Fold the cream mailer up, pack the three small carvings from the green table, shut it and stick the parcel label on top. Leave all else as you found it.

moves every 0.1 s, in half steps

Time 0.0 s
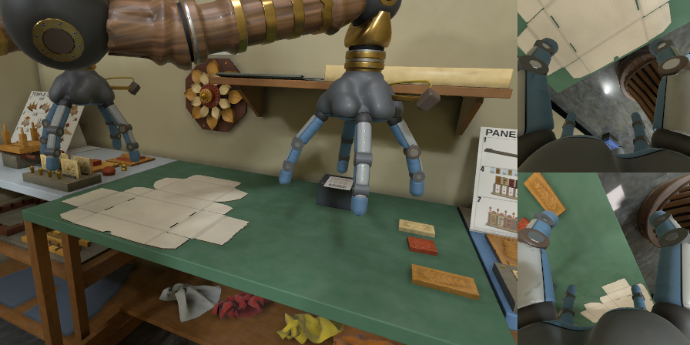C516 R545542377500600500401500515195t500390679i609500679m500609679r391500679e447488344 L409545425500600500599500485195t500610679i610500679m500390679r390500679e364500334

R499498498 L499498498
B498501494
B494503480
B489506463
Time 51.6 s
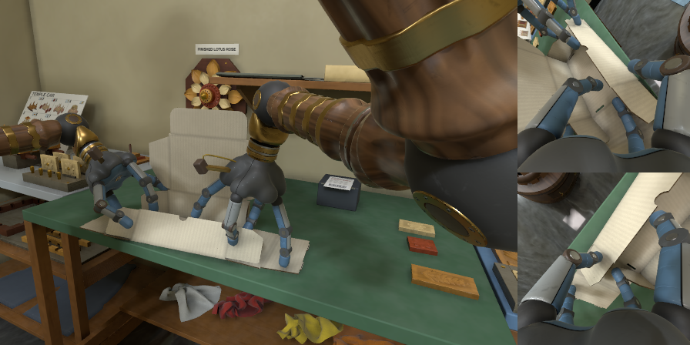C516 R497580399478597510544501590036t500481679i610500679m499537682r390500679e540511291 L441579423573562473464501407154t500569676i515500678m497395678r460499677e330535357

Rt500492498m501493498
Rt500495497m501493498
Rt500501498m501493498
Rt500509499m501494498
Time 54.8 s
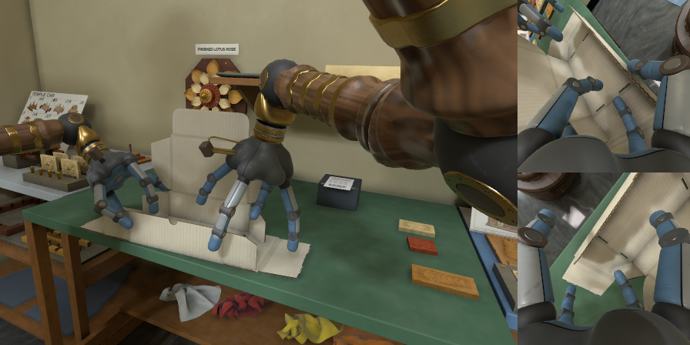C516 R501571399480597511543499590137t500388678i610500679m500544679r390500679e544507291 L442579423572563471462501408151t500568676i515500678m498397679r460501677e330535358

R552498508502488492500
R557510512502488492500
R553518513501488490500
R534530512499492487500
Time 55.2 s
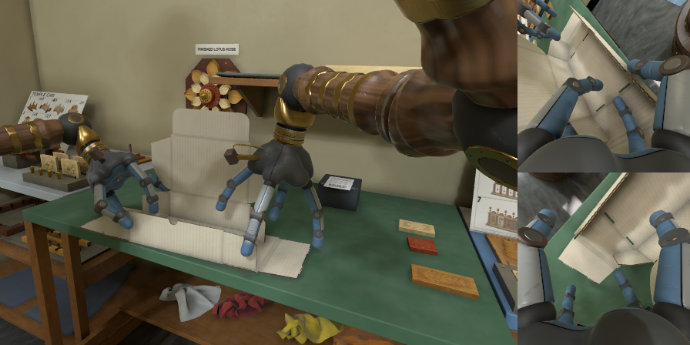C516 R513574401485598510534496594137t500388678i610500679m500544679r390500679e547503292 L442579423572563471462501408151t500568676i515500678m498397679r460502677e330535358

R513540512497496487500
R495542511497498489500
R483536510498500491500
R476526510500500492500e489502526
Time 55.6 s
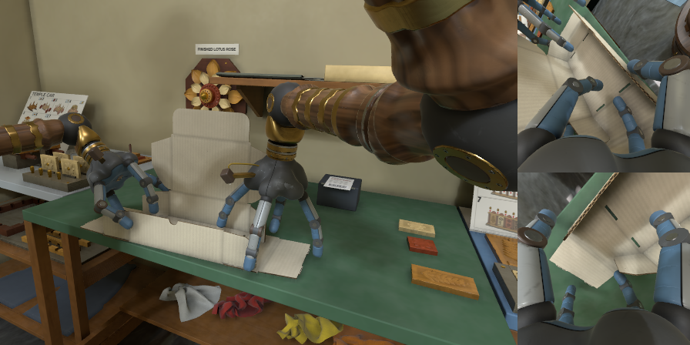C516 R512583404492599508533495594137t500388678i610500679m500544679r390500679e545504297 L442579423572563471462501408151t500568676i515500678m498397679r460502677e330535358

R477516508
R488506505
hold
hold
Rt500504501m500495500
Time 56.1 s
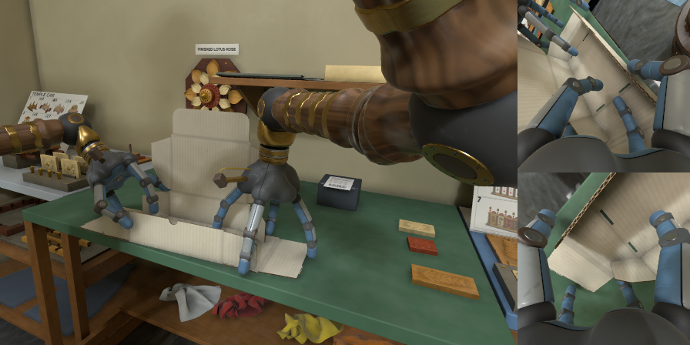C516 R510584405494599508533494594137t500388678i610500679m500544679r390500679e544504300 L442579423572563471462501408151t500568676i515500678m498397679r460502677e330535358

Rt500512503
Rt500526507
Rt500526506
Rt500526504
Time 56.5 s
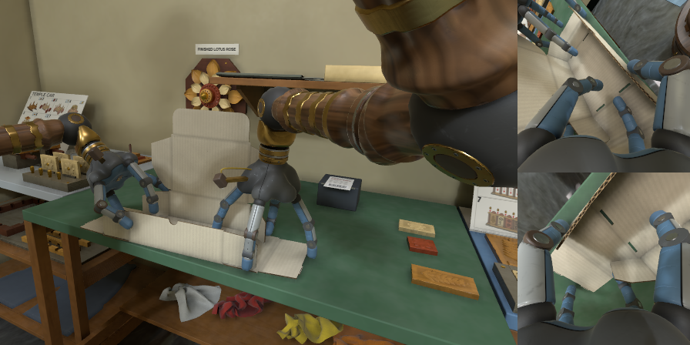C516 R510584405493599508533494594108t500412685i610500679m500540679r390500679e544504300 L442579423572563471462501408151t500568676i515500678m498397679r460502677e330535358

Rt500527502
Rt500527500
Rt500527498
R498500499t500528495
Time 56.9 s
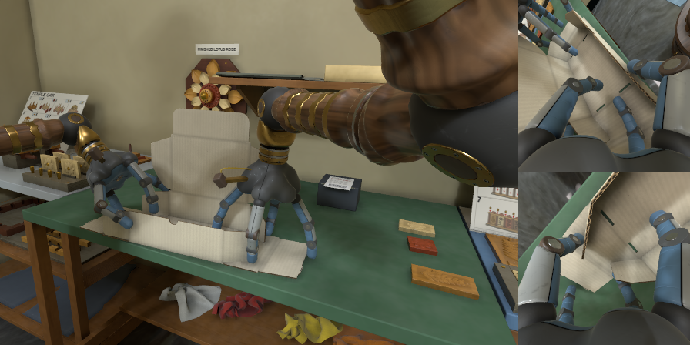C516 R510584405493599508533494594081t500439686i610500679m500539679r390500679e544504300 L442579423572563471462501408151t500568676i515500678m498397679r460502677e330535358

Rt500523494
Rt500512495
Rt500498496
Rt500491496
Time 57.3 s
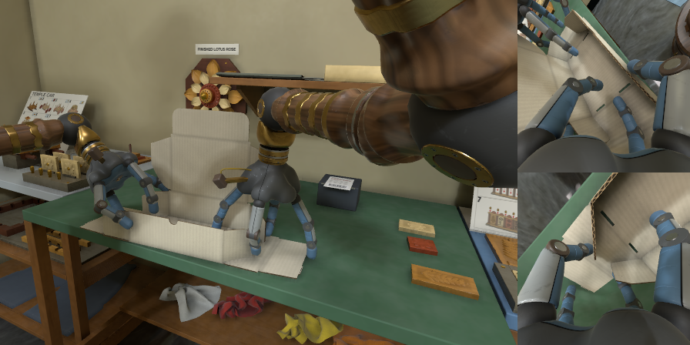C516 R510584405493599508533494594059t500461680i610500679m500539679r390500679e544504300 L441579423572562471462501408151t500568676i515500678m498397679r460502677e330535358

Rt500491496
R490494497500500506500t500495499
R480490497503500511500t500500501
R478490498505500512500t500502502
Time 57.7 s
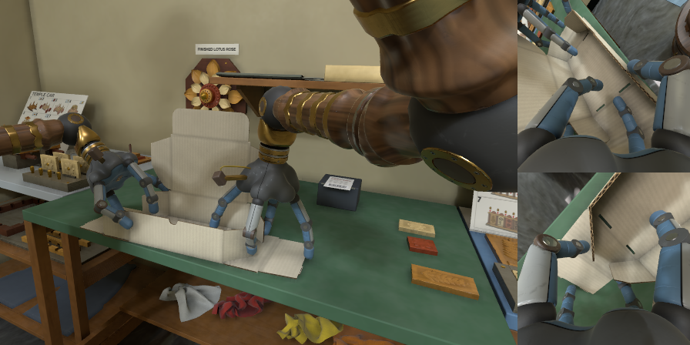C516 R508583405489599509533495594067t500452677i610500679m500540679r390500679e543505298 L441579423572562471462501408151t500568676i515500678m498397679r460502677e330535358

R479488500504500509500t500503501
R479488502504500509500t500503501m501500500
R476488504504500509500t500505501
R483492501t500505501m502501500
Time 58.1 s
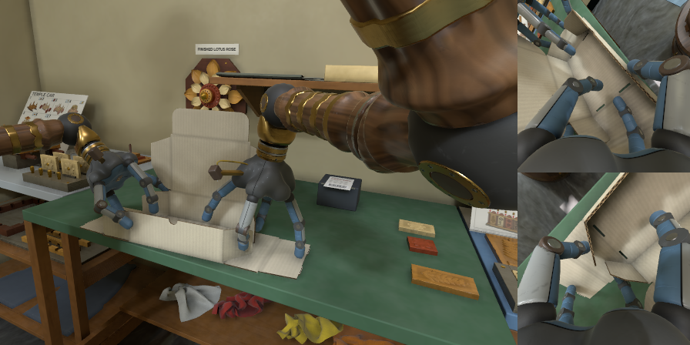C516 R503581405482598512533495594064t500456679i610500679m499540679r390500679e542507296 L441579423572563471462501408151t500568676i515500678m498397679r460502677e330535358

Rt500504500
Rt500502499m503501501
Rt500499498
Rt500496497m502499500
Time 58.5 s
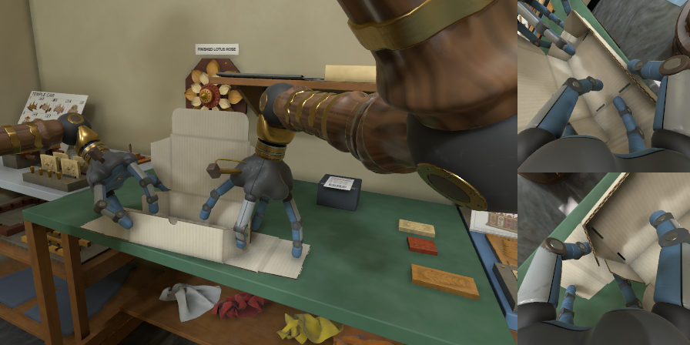C516 R503581405482598512533495594063t500458679i610500679m501541679r390500679e542507296 L441579423573562471462501408151t500568676i515500678m498397679r460502677e330535358

Rt500494497m500498500
Rt500509501m499491500
Rt500508504m499493501
Rt500508504
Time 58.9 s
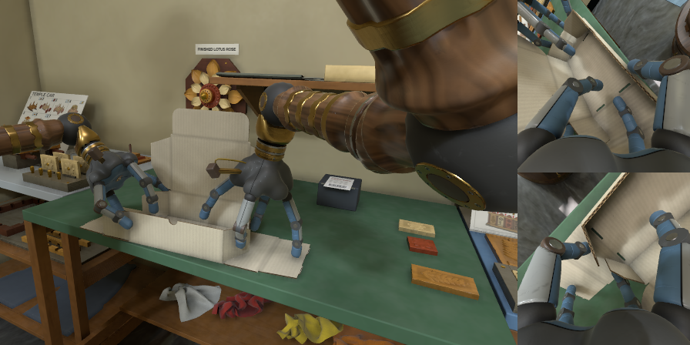C516 R502581405482598512533495594057t500459680i610500679m500536680r390500679e542507296 L441579423572563471462501408152t500569676i515500678m498397679r460502677e330535358

Rt500509502m500497500
Rt500510502m499496500
Rt500511501m499496500
Rt500517496m499496500
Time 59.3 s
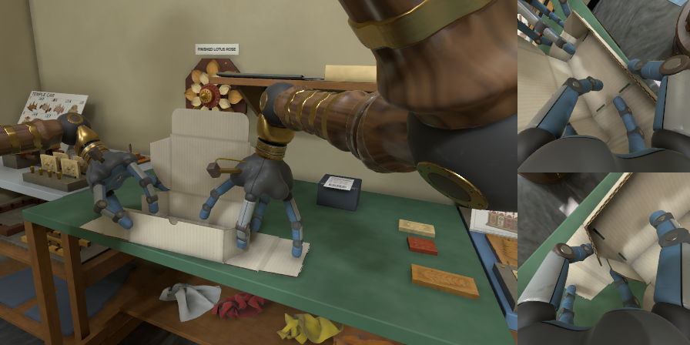C516 R503581405482598511533495594048t500465684i610500679m498532681r390500679e542507297 L441579423573563471462501407152t500569676i515500678m497397678r460502677e330535357

Rt500526489m500496500
Rt500524487m500496500
Rt500514490m500496500
Rt500499495m499496500
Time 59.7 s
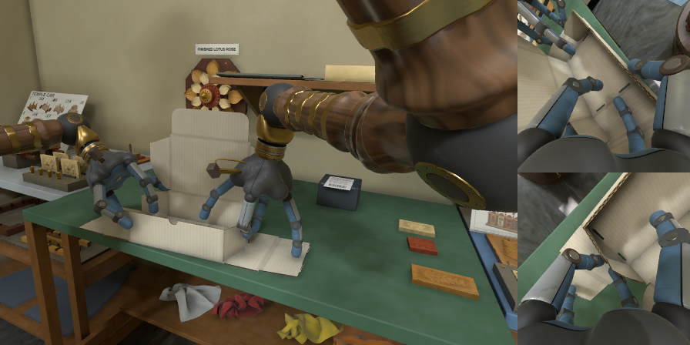C516 R502581406482598512533495594018t500491672i610500679m498529681r390500679e542507297 L441579423573563471463501407152t500569676i515500678m497397679r460502677e330535357

Rt500489501m499496500
Rt500482506m499496500
R496498499t500472512m500496500
R482498503501498498500t500488508m500496500
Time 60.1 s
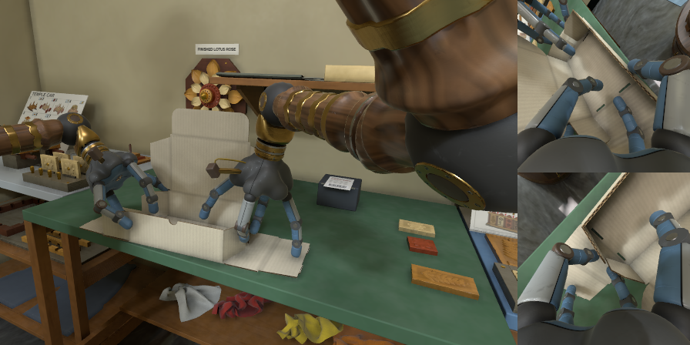C516 R502581406482598512533495594035t500471678i610500679m496525682r390500679e542507297 L441579423573563471462501407152t500569676i515500678m497397679r460502677e330535357

R467494507503498497500t500502502m500496500
R471496506t500515497m500496500
R487498503501500498500t500520493m500497499
Rt500520492m500497499 Lt500500499r487496502
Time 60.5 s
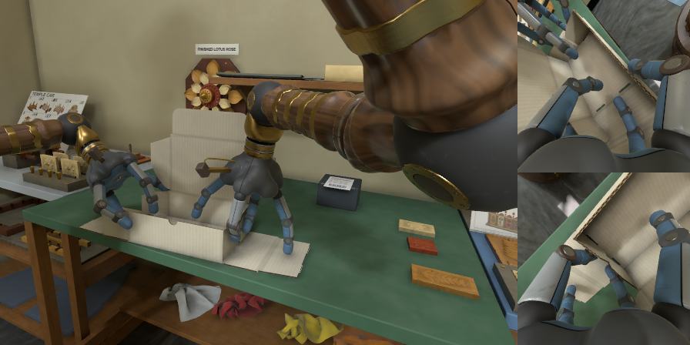C516 R498580407483598513532493594023t500478678i610500679m495522682r390500679e541508298 L441579423573563471462501407152t500569676i515500678m497397679r460502677e330535357

Rt500513493m500496499 L499498498500500500500r484494503
Rt500500499m500496500 Lt500499499r484492503
R501498498t500484505m500496500 Lt500498499r484492503
Lt500496500r484494503
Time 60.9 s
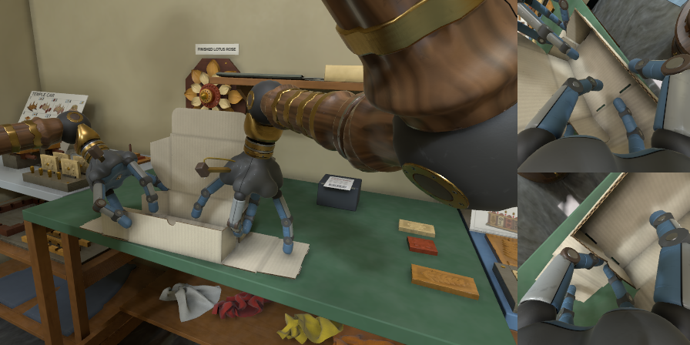C516 R498580407483598513532493594010t500488673i610500679m494518681r390500679e541508298 L441579423572563472463501407153t500570676i515500678m498398679r457499678e330535357

Lt500495501r484495503
hold
R482498503499500498500 L499510502501502496500
R462496510500500494500 L499520502500502494500t500500499r497503500
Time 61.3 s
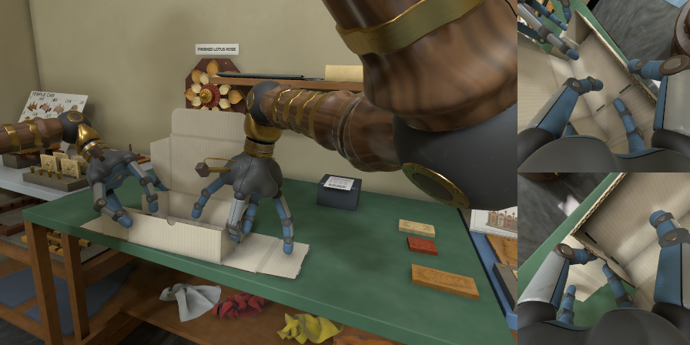C516 R497580407484598512532493594022t500474678i610500679m493516681r390500679e540508299 L441579423572563471462500407151t500569677i515500678m497398679r456498679e330535358

R450500517497500489500 L498522499500502494500r495504500
R449508519492500485500t500502501 Lr489504501
R457518519490500485500t500503502 Lt500497499m500508502r485503503
R467522514492500485500t500504502 L504514495t500493499m500509502r484502504
